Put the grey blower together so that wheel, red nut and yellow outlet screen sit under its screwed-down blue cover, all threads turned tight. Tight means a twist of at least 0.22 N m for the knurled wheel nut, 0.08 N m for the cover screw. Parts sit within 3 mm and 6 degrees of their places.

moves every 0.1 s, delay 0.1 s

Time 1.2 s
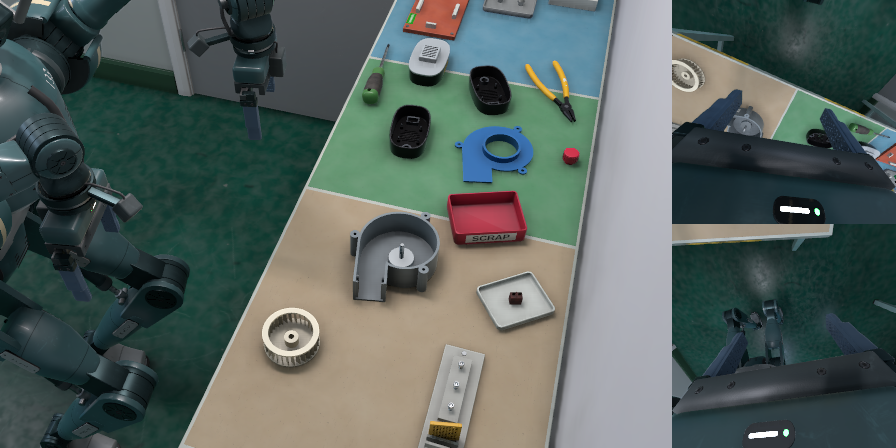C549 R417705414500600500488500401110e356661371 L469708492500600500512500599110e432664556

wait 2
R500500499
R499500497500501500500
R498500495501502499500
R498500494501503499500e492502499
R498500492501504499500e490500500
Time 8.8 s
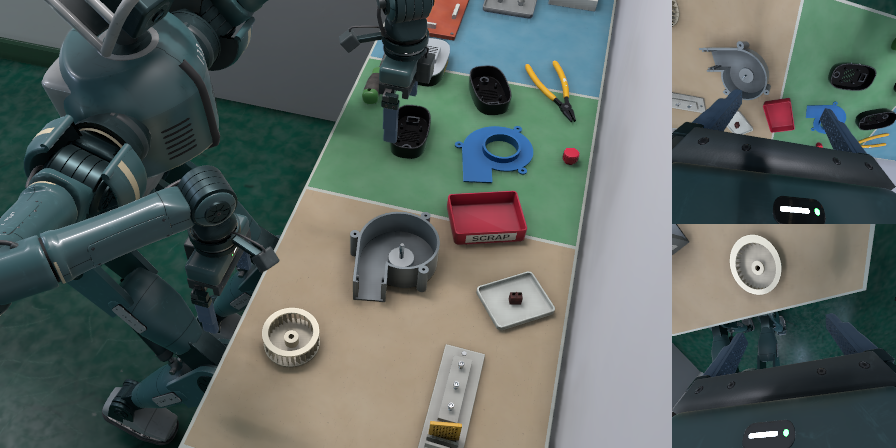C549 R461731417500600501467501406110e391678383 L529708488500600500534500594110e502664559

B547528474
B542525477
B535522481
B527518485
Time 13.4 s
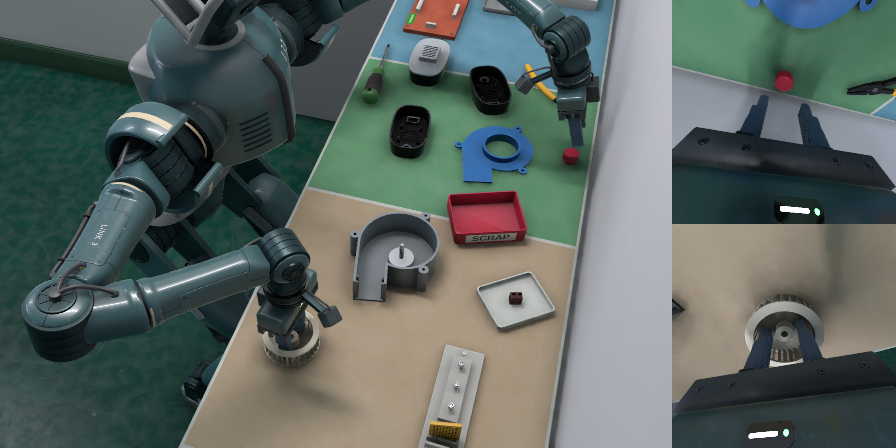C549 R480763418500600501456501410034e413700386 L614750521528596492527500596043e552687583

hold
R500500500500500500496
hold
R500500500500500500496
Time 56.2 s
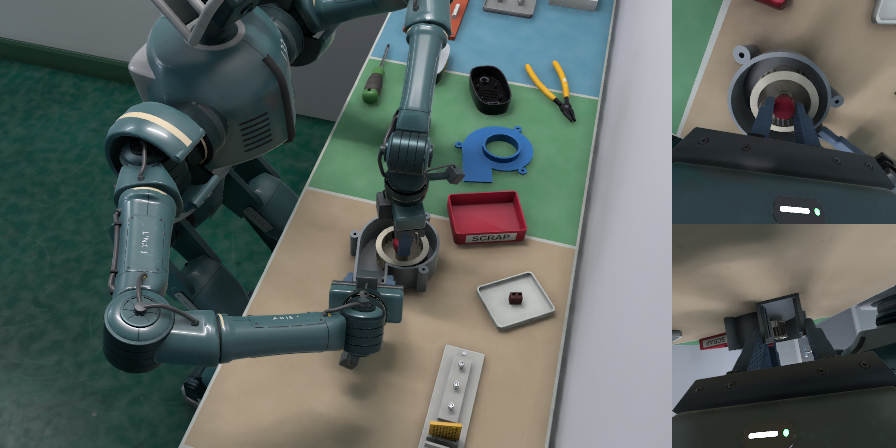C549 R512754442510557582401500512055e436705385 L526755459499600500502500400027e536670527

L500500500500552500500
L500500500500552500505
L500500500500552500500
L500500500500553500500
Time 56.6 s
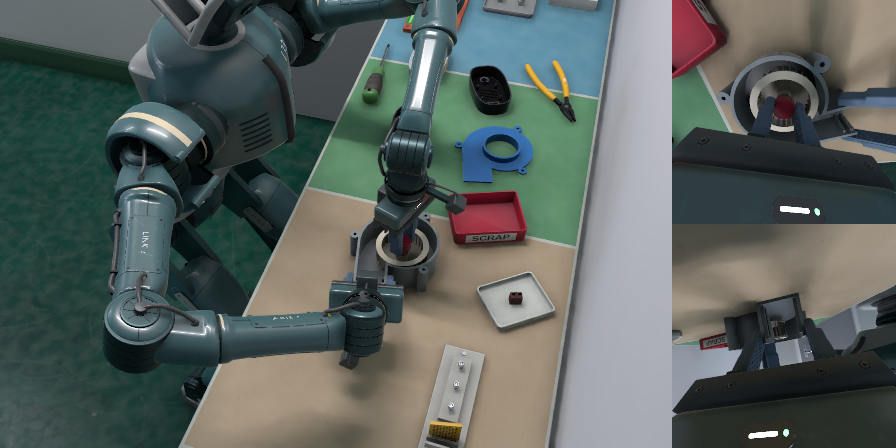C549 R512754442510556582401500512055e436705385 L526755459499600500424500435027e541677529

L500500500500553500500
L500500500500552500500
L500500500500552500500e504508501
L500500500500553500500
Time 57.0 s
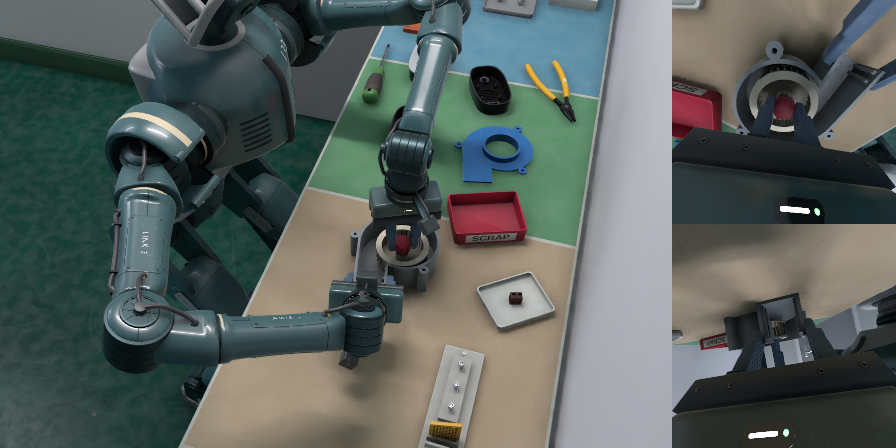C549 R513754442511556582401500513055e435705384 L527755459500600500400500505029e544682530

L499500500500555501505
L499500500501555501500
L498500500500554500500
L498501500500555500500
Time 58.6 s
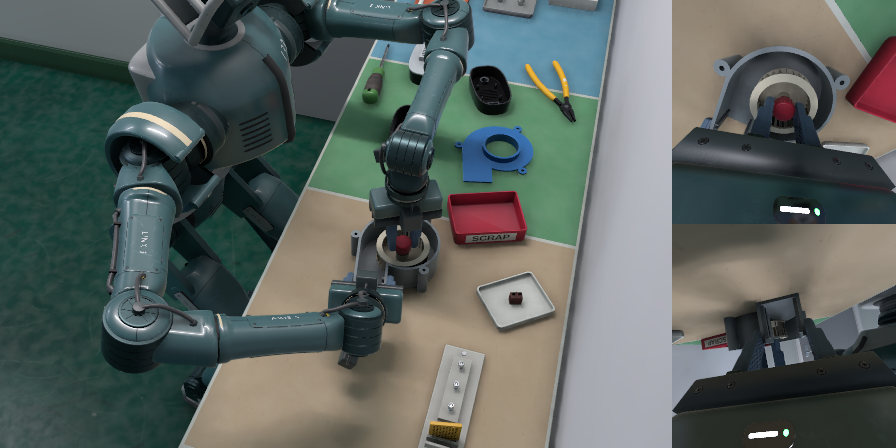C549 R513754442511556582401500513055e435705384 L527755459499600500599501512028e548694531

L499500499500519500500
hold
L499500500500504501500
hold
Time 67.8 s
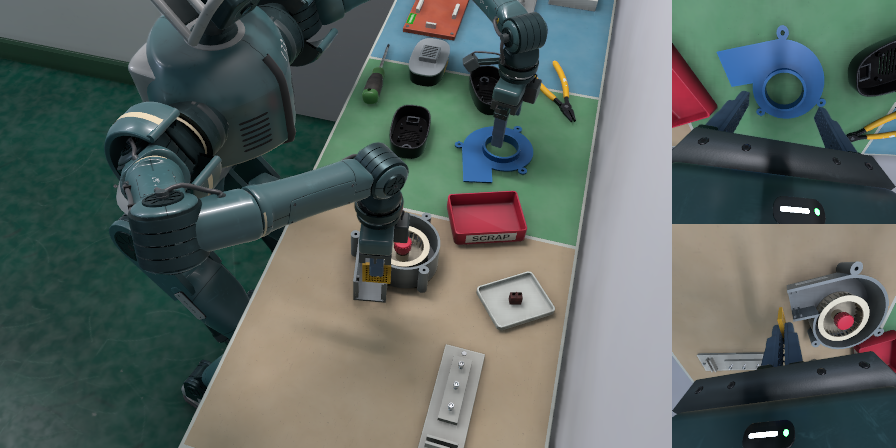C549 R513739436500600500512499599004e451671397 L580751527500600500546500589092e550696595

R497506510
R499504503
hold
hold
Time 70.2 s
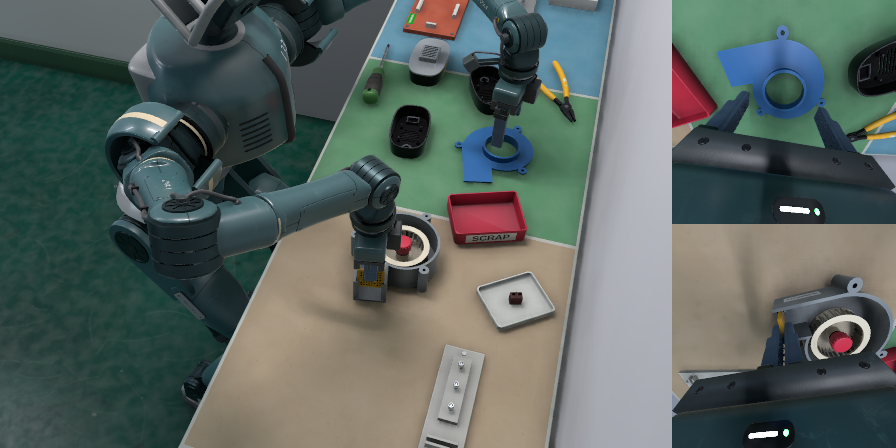C549 R512751440500600501512499599004e456675397 L580751527500600500546500589092e550696595

R500514500
R500510500
R500505500
R500502500
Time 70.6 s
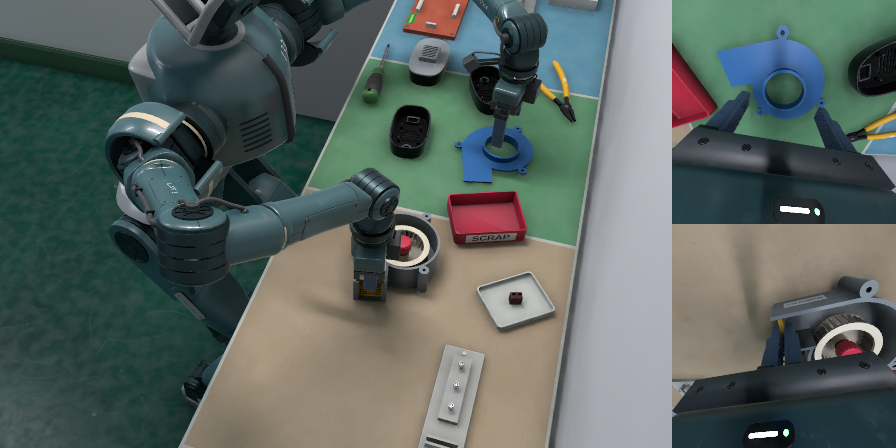C549 R512756440500600501512499599004e457676396 L580751527500600500546500589092e550696595

hold
hold
R500501500500500500512
hold
hold
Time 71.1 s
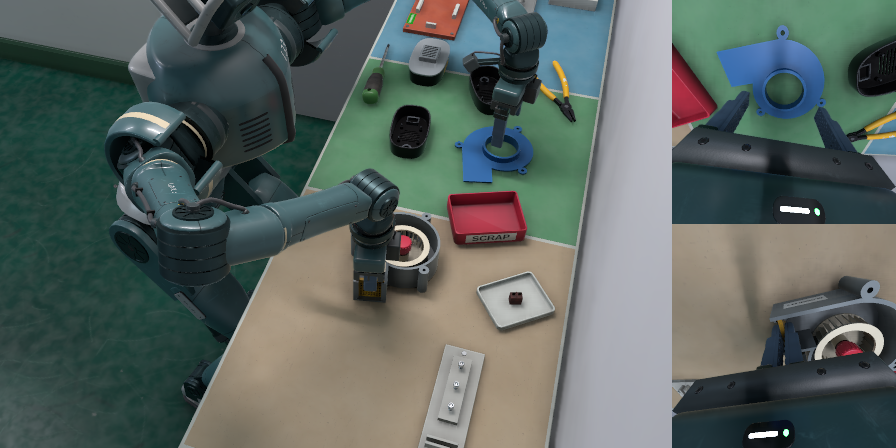C549 R512757440500600501512499599009e457677396 L580751527500600500546500589092e550696595

hold
R500498500 L499504500
R500495500 L499513500
R500486499500498500504 L500521501
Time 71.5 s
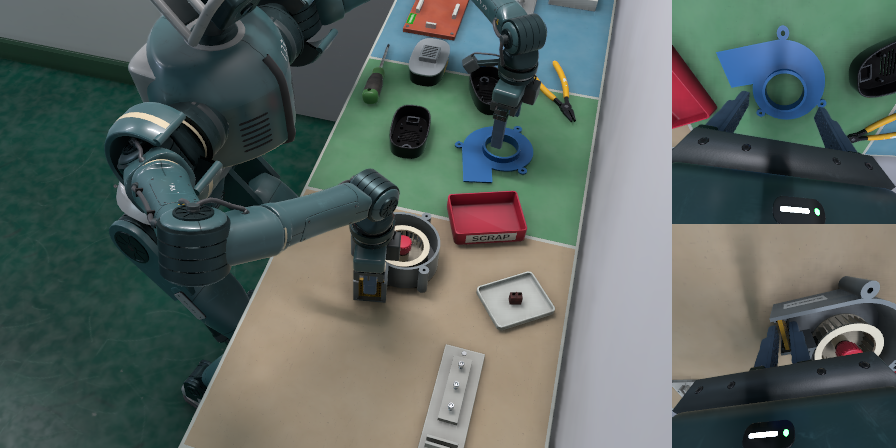C549 R512756440500600501512499599016e457676396 L580753527500600500546500589092e550697595

R501475496500495500500e490490501 L500523501
R502468489500485500500e486491499 L499520500
R503467480500472500500e483497495 L500515500
R504474473500461500500e485505492 L500511500
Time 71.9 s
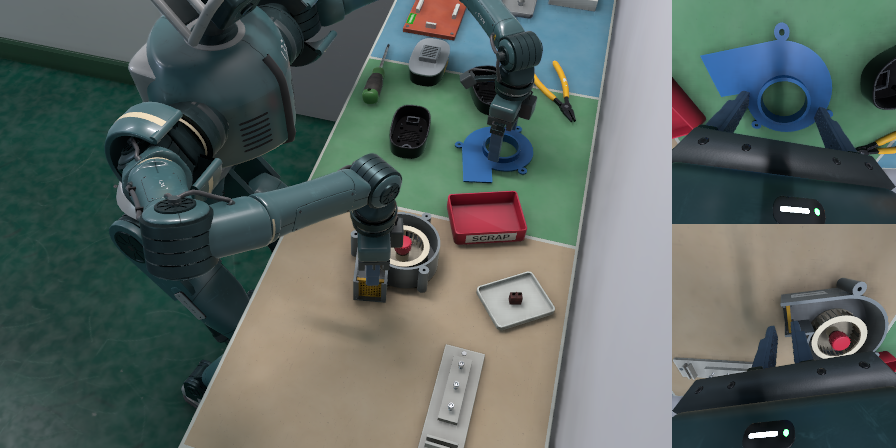C549 R513743436501600501489499599020e451674396 L580762527500600500546500589092e550700595

R505485468500453501500e488511491 L500508500
R505495466500450501500e490514491 L500505500
R505499465500449500500e492514492
R505500465499449500500e493512493 L500500500500500500496
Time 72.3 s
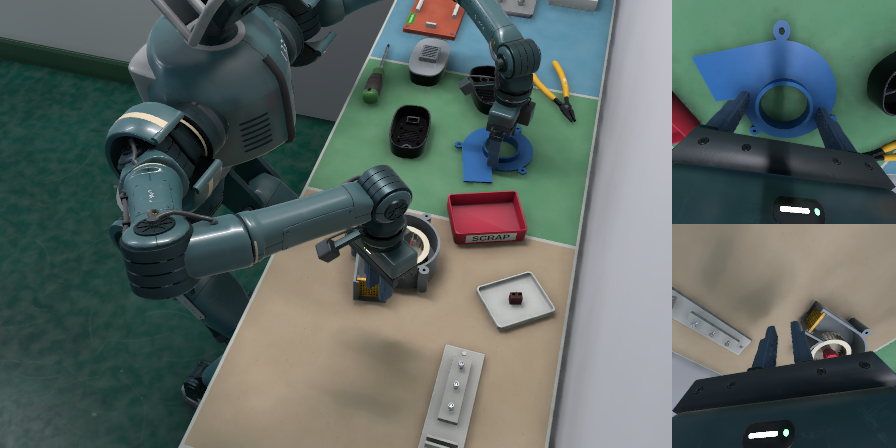C549 R515739423500600501432499574020e447677393 L580764527500600500546500589092e550701595

R505501466499449500500e495510495
R505500466499449500500
R505500465500449501500 L500499500500500500496
R505500467500452501500
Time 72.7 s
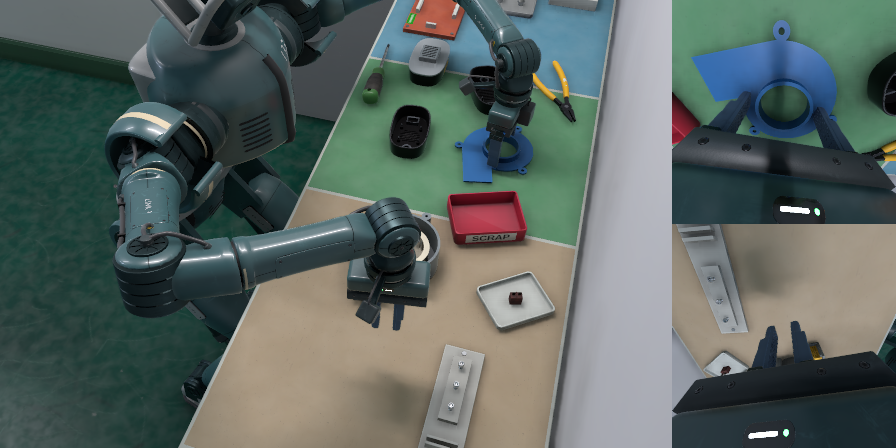C549 R517739408500600500400500506020e445683390 L580764527500600500546500589084e550701595

R504500470500456500500 L500500500500500500496
R503500477499466500500
R502500487499480500500 L500500500500500500496
R502500495500491500500
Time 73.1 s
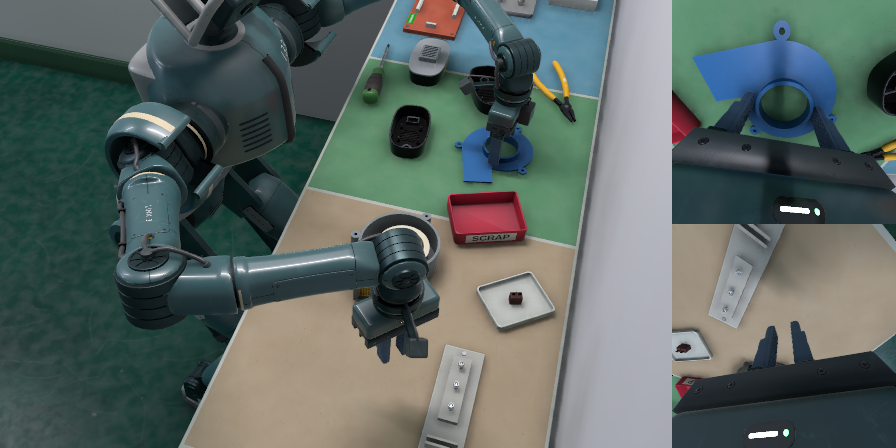C549 R519739396500600500412500452020e444687389 L580764527500600500546500589076e550701595

R501500498500497500500 L500500500500500500496
hold
L500500500500500500496
hold
L500498500
L500494500
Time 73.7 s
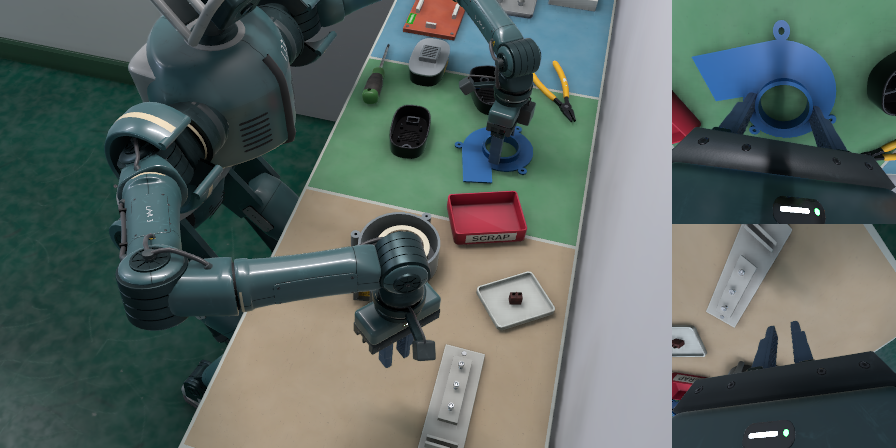C549 R519740395500600500415500447020e445687389 L580764527500600500546500589074e550701595

L500484500
L499471499
L495461493
L488458485e501479489
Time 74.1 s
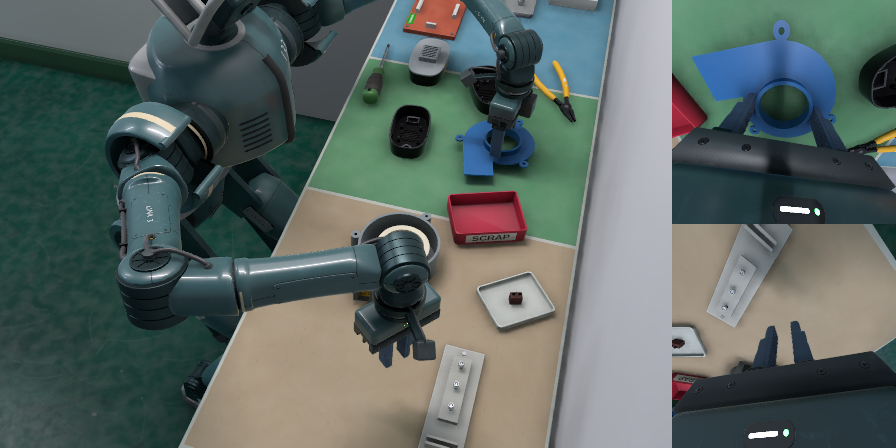C549 R519739395500600500415500447020e445687389 L580757527500600500546500589074e550698596

L480466475
L472480466
L468491460500501501500
L467497457
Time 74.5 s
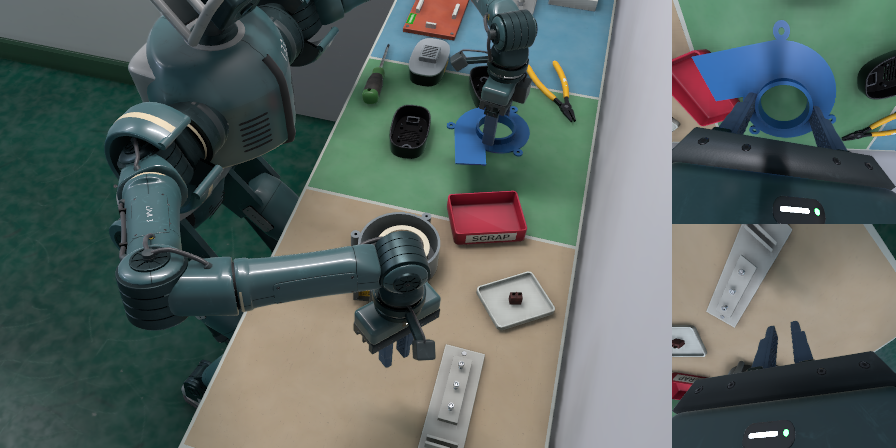C549 R519739395500600500415500447020e445687389 L570743514500600500546500589074e552690585

L467500457500501500500
L466500457e504492460
L467500457e502493459
L466500457e499492456
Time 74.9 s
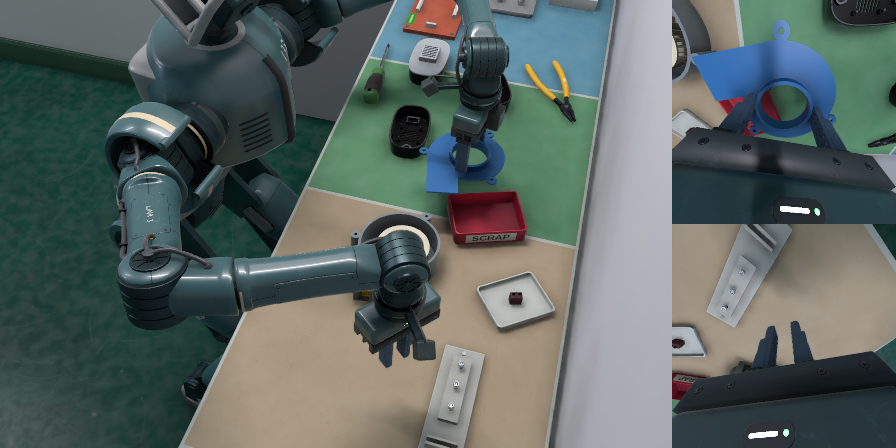C549 R519739395500600500415500447020e445687389 L555742496500600501547499588074e554687568

L466500457499501500500
L467499457
L466501457
L466504457500501500500
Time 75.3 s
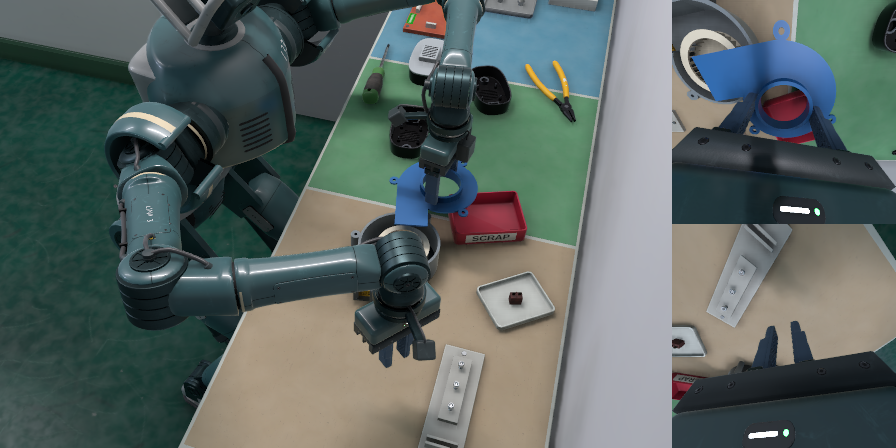C549 R519739395500600500415500447020e445687389 L540742477500600500548500588074e552686548

L470508461
L474512467
L482512477
L491509487
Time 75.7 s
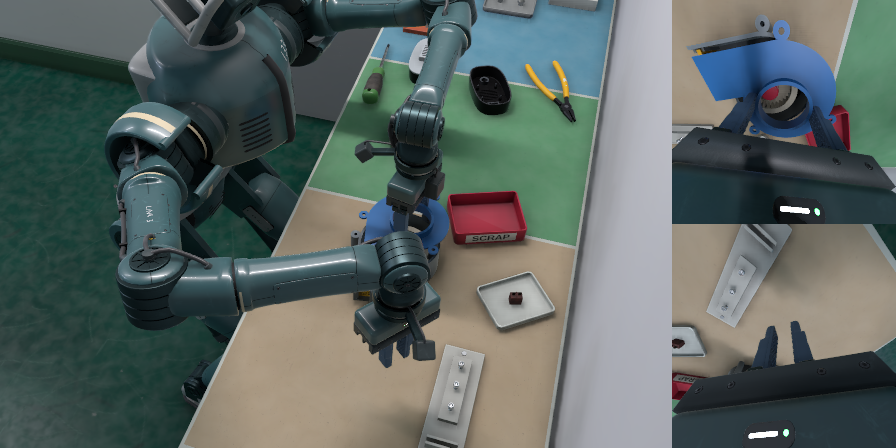C549 R519739395500600500415500447020e445687389 L529746462500600501549499587074e548687534

L497504495
hold
hold
hold
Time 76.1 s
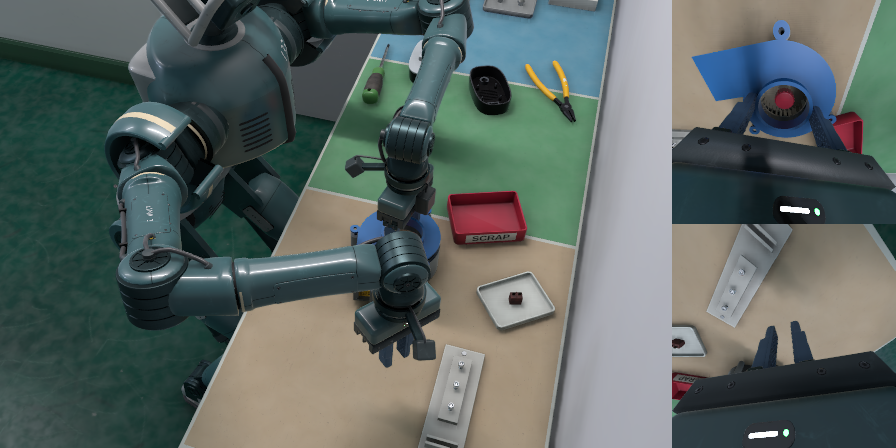C549 R519739395500600500415500447020e445687389 L526748459500600500549500587074e546688530

hold
hold
L501500501
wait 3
L499502500
L499504500
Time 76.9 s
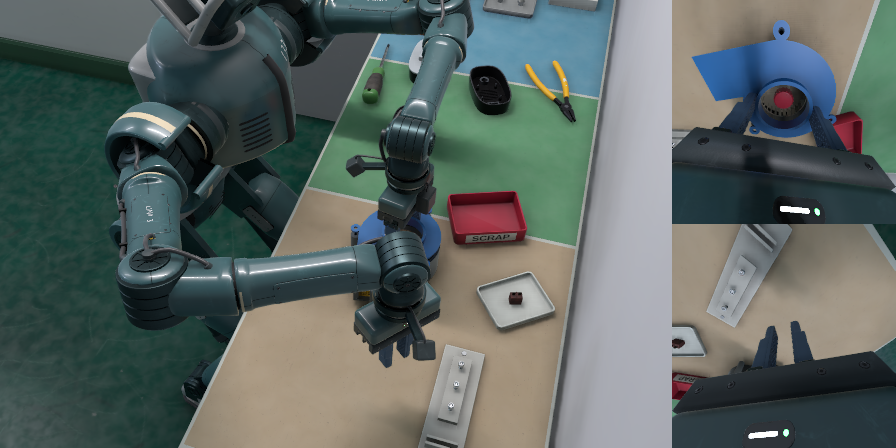C549 R519739395500600500415500447020e445687389 L527748459500600500549500587074e546688531

L500505500
L500505500
L500504500
L500502500
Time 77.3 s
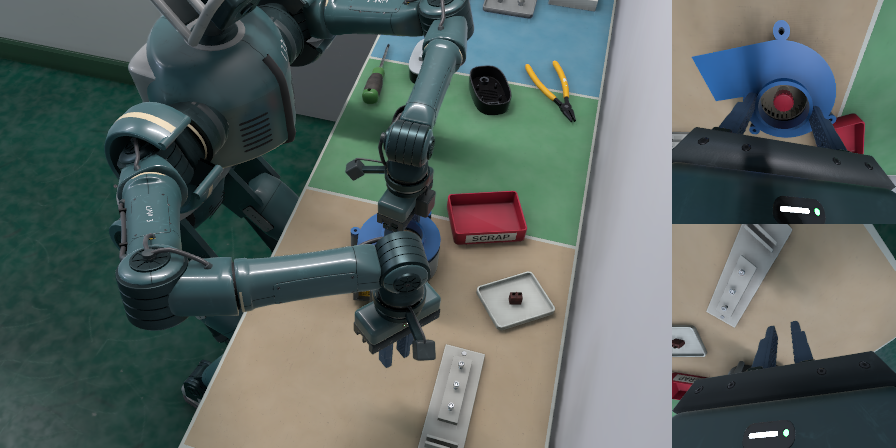C549 R519739395500600500415500447020e445687389 L526751459500600500549500587074e547690531

L500502500
L500503500
hold
hold
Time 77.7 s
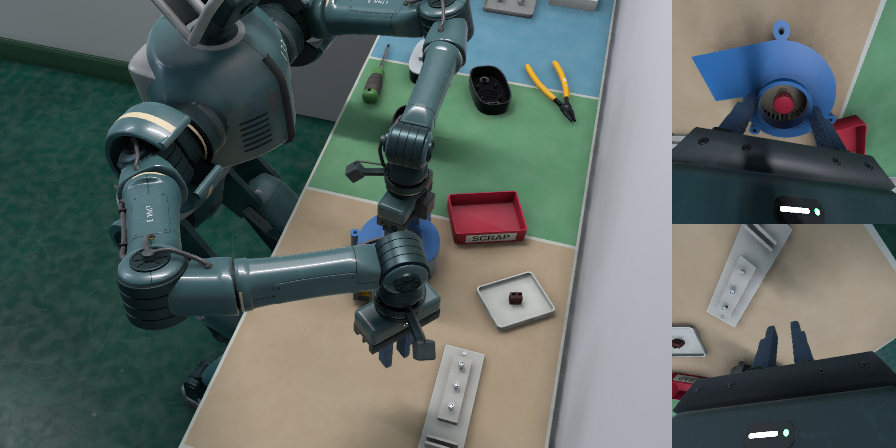C549 R519739395500600500415500447020e445687389 L526751459500600500549500587074e547690531

L500502500500500500512
hold
hold
hold
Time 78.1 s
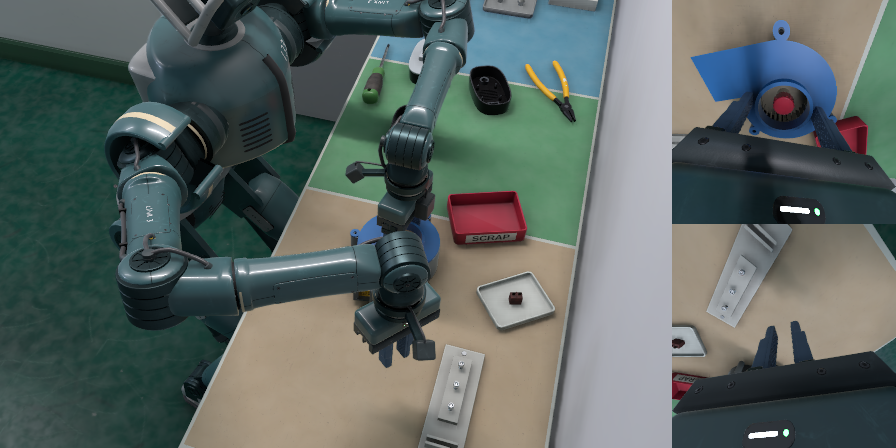C549 R519740395500600500415500447020e445687389 L526752459499600500549501587086e547690531

L500499500
R503501501 L500494500e498494499
R509504503e509496503 L500489500500500500496e498491502
R522508506 L500485501497495501500
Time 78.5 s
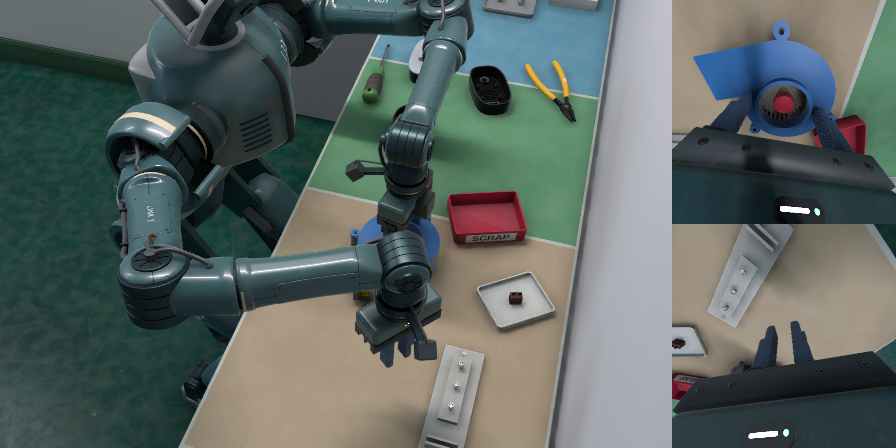C549 R521740396500600500415500447020e446686389 L526750459500600500549500587085e546688531

R535511509 L501485503493488503500
R544514512 L502490507488478507496
R546515513 L502496509483469511500
R539515511 L502498510481464515496
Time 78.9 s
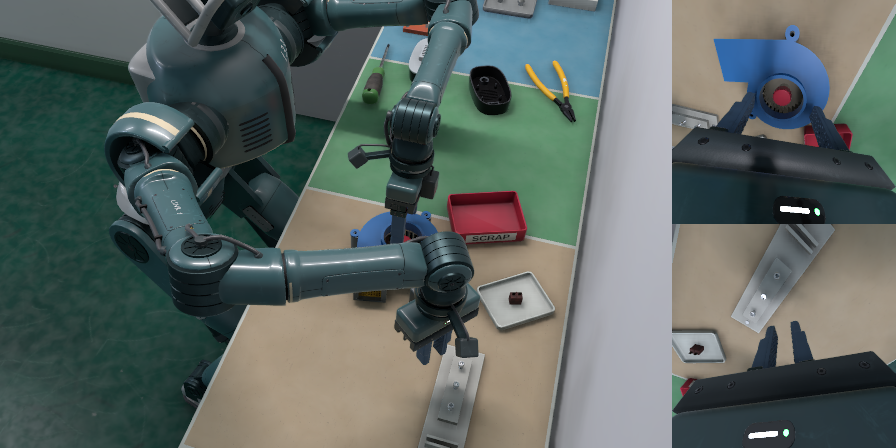C549 R536745400500600501415500447020e459687393 L527745461494599486525515595078e549687538

R529514508499500499500 L501498511482464518500
R516510504 L501498511483465521496
R507506501 L502498511484466525500e506519552
R502503500 L502497511485468528496
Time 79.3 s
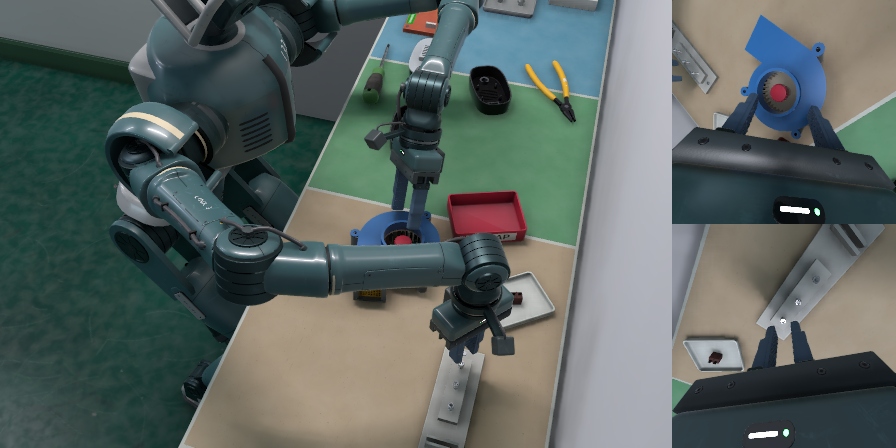C549 R546750403500600500415500448020e472690399 L527744466484587454466539586070e556694560

R500501500 L502497512486469530500
L502496512487472532496
L502496512487475533500
L503499511489480531496
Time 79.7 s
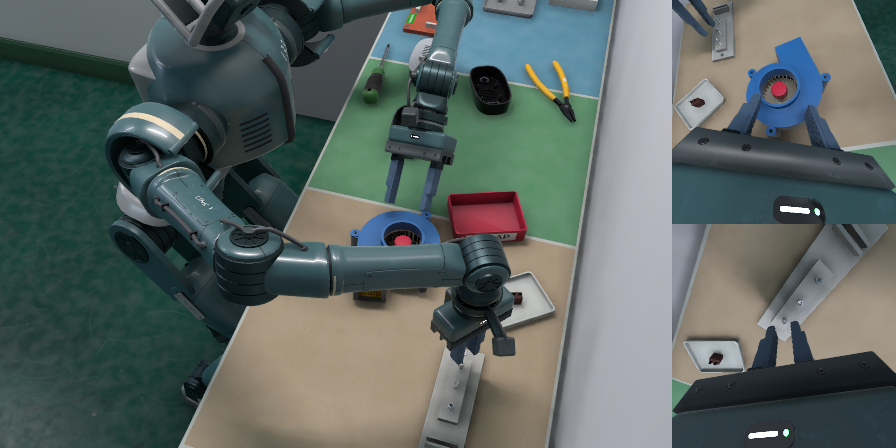C549 R547751403500600500415500448020e472690399 L528742472474561425414522547062e554707587

L502502509492485526500
L501504505495491516496
L500505502498497507500
L500504500500500503496
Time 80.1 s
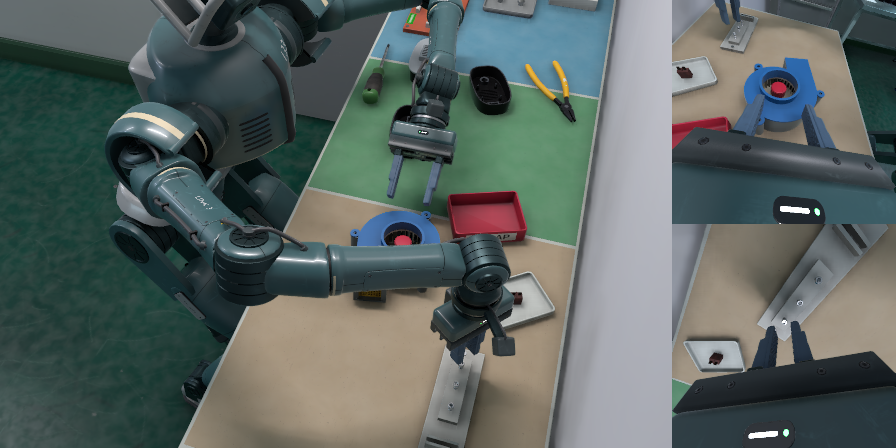C549 R547751403500600500415500448020e472690399 L529743474472547416405501532054e551713594

L500501500500500501500
L500500500500500500496
hold
L500500500500500499496
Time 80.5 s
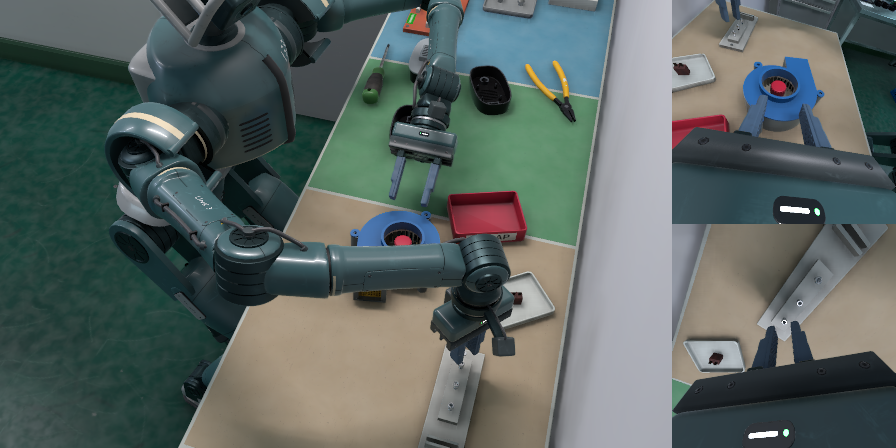C549 R547751403500600500415500448020e472690399 L529744474471547416405500532046e551714595

hold
L500500500500500500496
hold
L500500500500500500496
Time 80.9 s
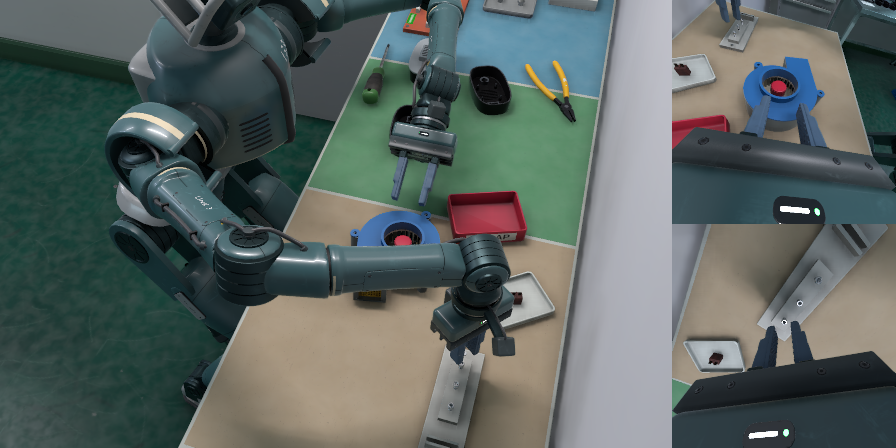C549 R547751403500600500415500448020e472690399 L529744474472547416405500532038e551714595

hold
R500504500 L499502499500500500466
R499514501501500500500 L499505498
R499519501502500500500 L498508496500500501500
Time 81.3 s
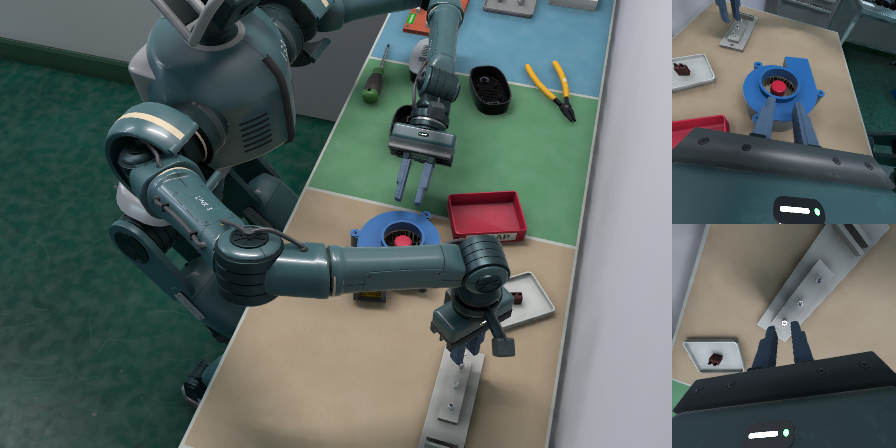C549 R546753403500600501415500448020e472692399 L529745474472547416405500532016e551714594

R499514500 L497511494
R500508500 L497512495e502501493
R500505500 L498510497
R500504500 L499507498
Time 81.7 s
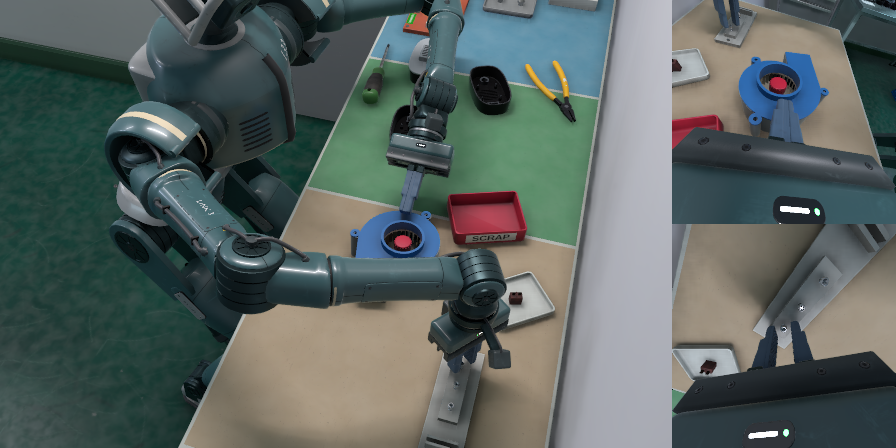C549 R546758403500600502415501448020e472693399 L528749472471547416405499532000e552715592

L499506499
L500505500
hold
R501500500500500500480
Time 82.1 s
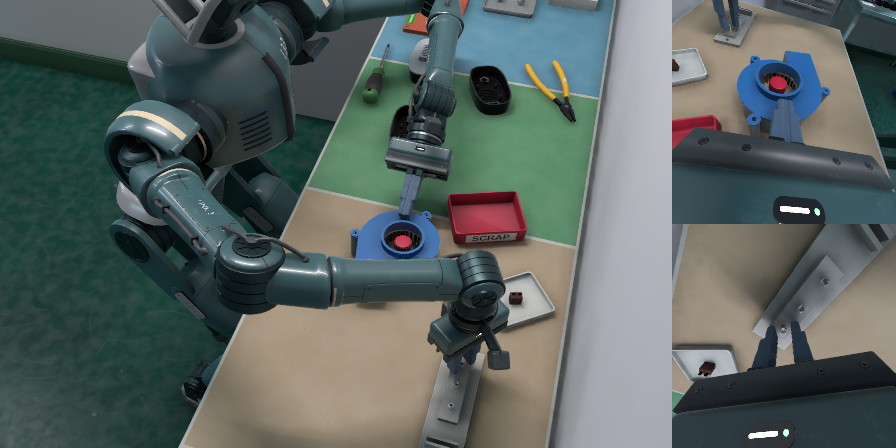C549 R546758403501600502415501448020e472694399 L527750471471546416405500532000e552716592

hold
hold
hold
hold
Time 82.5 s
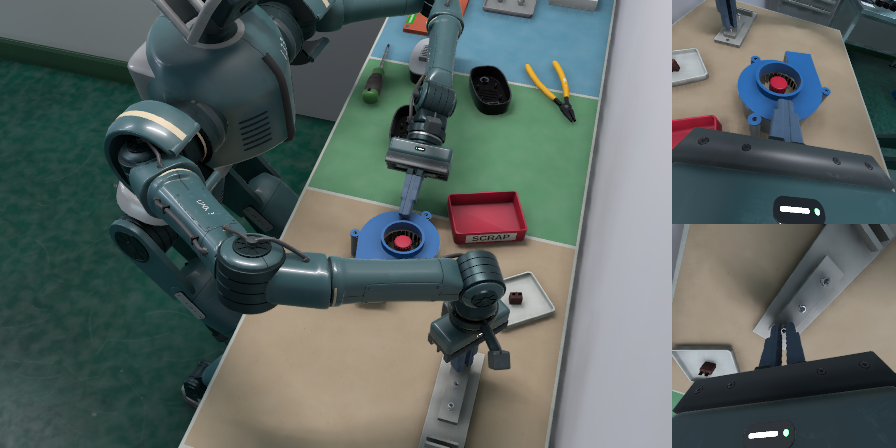C549 R546758403501600502415501448007e472694399 L528750471471545416405500532000e552716592

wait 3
R500497500
R500492500
R499480503500497500500
R498470509500491500500
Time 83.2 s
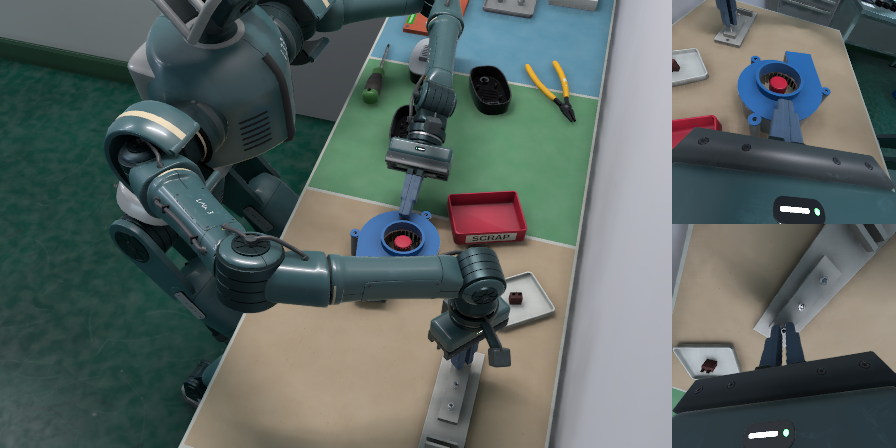C549 R546754404501600502416501446007e472692399 L528750471471545416405500532000e552716592

R494466521500480500500
R490469534500468501500e494482503
R487479545500458501500e496486503
R486490550500452501500e499493502 L500505501
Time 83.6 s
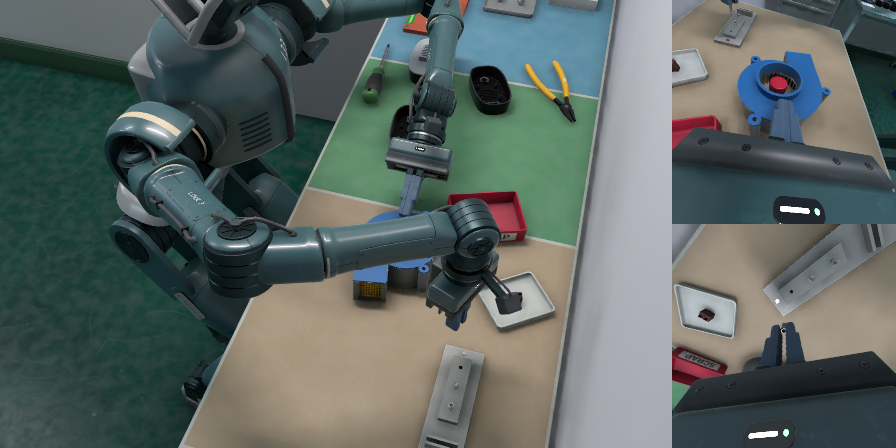C549 R543742415501600501441501420007e470686399 L527750471471545416405500532000e552717592

R486497551501451500500e502497502
R486500551501451500500e505498504
R488502544500458500500
R490503534500468501500
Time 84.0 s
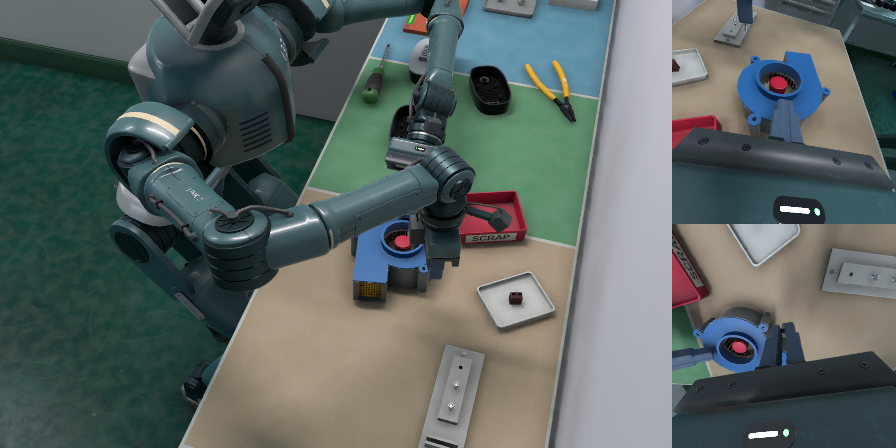C549 R536740439501600501516501401007e471684401 L527750471471545416405500532000e552717592

R494505519501482501500
R498505508501492500500
R500503502500497500500
hold
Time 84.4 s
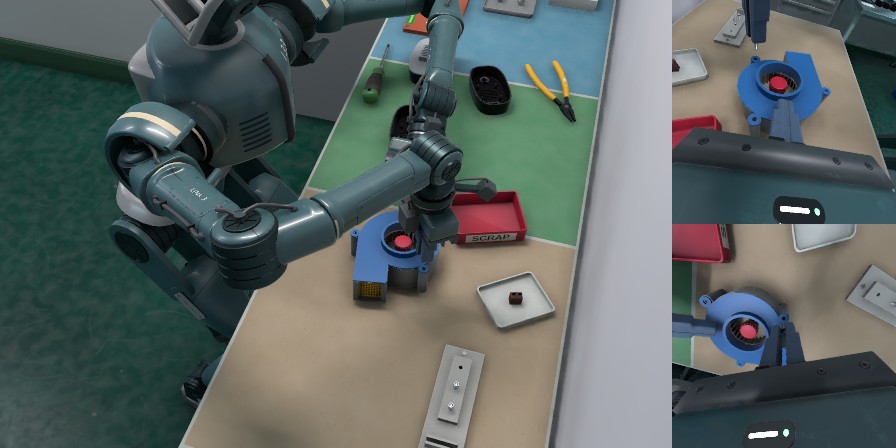C549 R534742444500600501534501406007e472685402 L527750471471545416405500532000e552717592

hold
hold
hold
R501505500
R502509500
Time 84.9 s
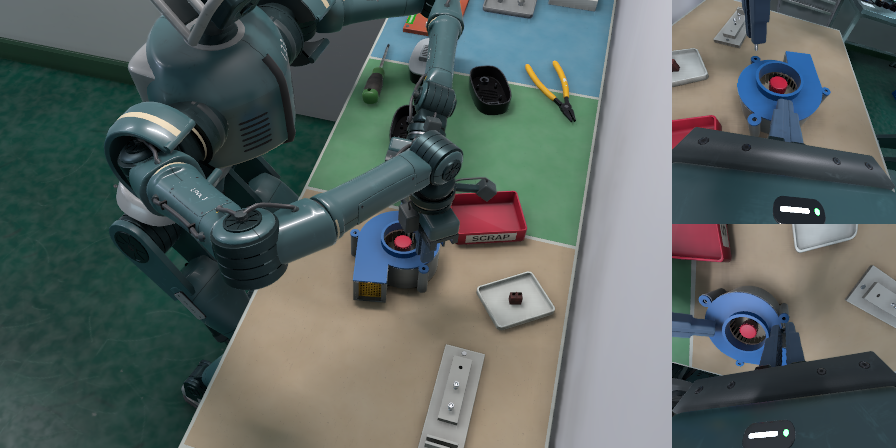C549 R534742444500600501534501406007e473685402 L527750471471545416405500532000e552717592

R502509500
R501507499
R500505499
R500505500
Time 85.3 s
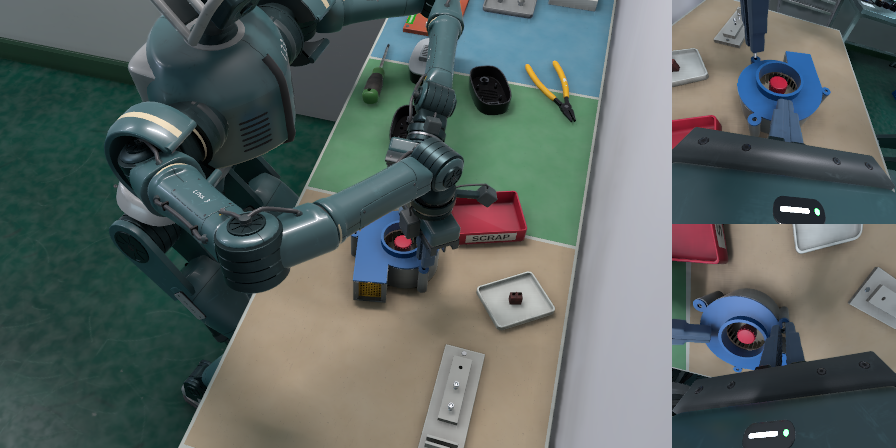C549 R534746444500600501534501406007e473687401 L527750471471545416405500532000e552717592

R500505500
R500505500
hold
hold
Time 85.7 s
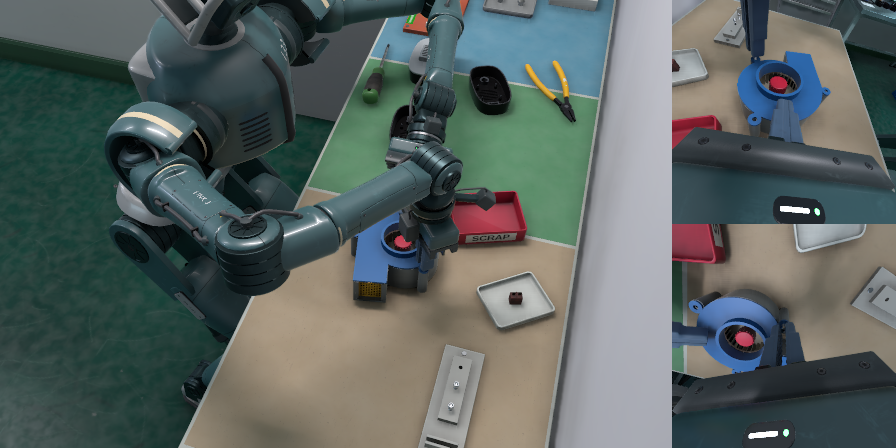C549 R534748444500600501533501406007e473688401 L527750471471545416405500532000e552717592

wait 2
R500501500
R501503500
R501506500
R500506500
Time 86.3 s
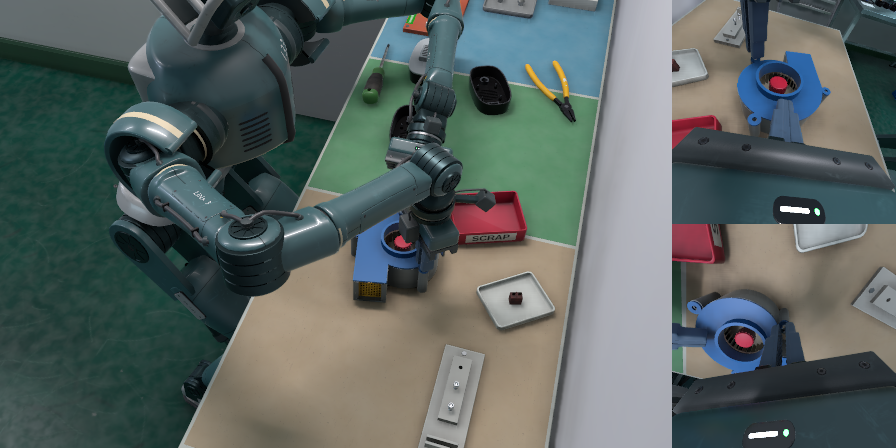C549 R535748444500600501533501406007e473688401 L527750471471545416405500532000e552717592

R500504500501504500500
R500502500500523500500
R500501500500543500500e499492502
R500501500500552500500
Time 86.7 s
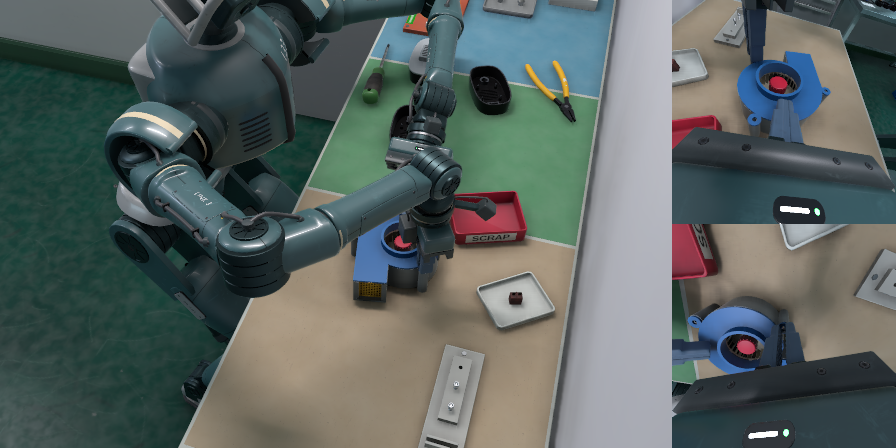C549 R535750444500600501511501401007e474688401 L527750471471545416405500532000e552717592

R500501500500554500500
R500501500500554500500e499493502
R500501500500554500500
R500501499500555500500
